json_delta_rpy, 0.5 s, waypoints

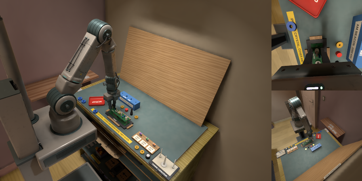R 411 66 891, 0 0 -100, 100 3 0, 26. Base. Camera -179 -739 1700, 59 58 -56, 73 -68 7

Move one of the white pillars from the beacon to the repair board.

{"arm": {"position": {"x": 0.1, "y": -0.4, "z": -1.7}, "rotation": {"roll": 0.2, "pitch": -0.4, "yaw": 0.0}, "grip": 0.09}}
